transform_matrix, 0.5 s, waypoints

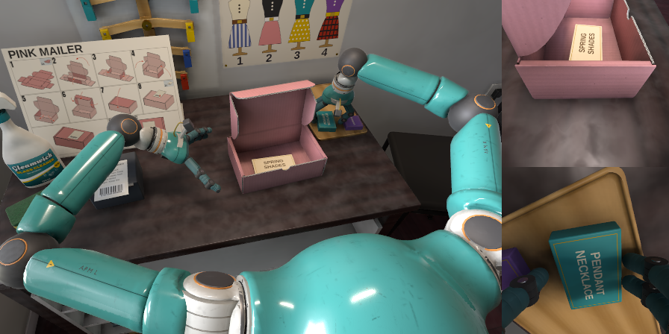R 626 -203 25, 22 -2 -97, 33 94 6, 68, tips 0 -43 146, 12 42 146, -12 42 147. L 482 180 69, 0 -81 -58, -100 0 1, 126, tips 0 101 127, 12 -101 129, -12 -101 130. Base. Camera -67 216 662, 64 -15 -75, -22 -98 1
right matrix: -0.917 0.329 0.225 0.626 0.334 0.942 -0.017 -0.203 -0.217 0.060 -0.974 0.025; gripper: 0.068; thumb: 0.000 -0.043 0.146; index: 0.012 0.042 0.146; middle: -0.012 0.042 0.147
left matrix: 0.005 -1.000 -0.004 0.482 -0.585 0.001 -0.811 0.180 0.811 0.006 -0.585 0.069; gripper: 0.126; thumb: 0.000 0.101 0.127; index: 0.012 -0.101 0.129; middle: -0.012 -0.101 0.130
base: 0.000 0.000 0.000

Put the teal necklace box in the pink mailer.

right matrix: -0.917 0.331 0.225 0.626 0.334 0.942 -0.022 -0.203 -0.219 0.055 -0.974 0.025; gripper: 0.053; thumb: 0.000 -0.033 0.146; index: 0.012 0.032 0.146; middle: -0.012 0.032 0.147
left matrix: 0.008 -1.000 0.002 0.483 -0.577 -0.006 -0.816 0.180 0.816 0.005 -0.577 0.069; index: 0.012 -0.101 0.130
base: -0.001 0.000 0.000
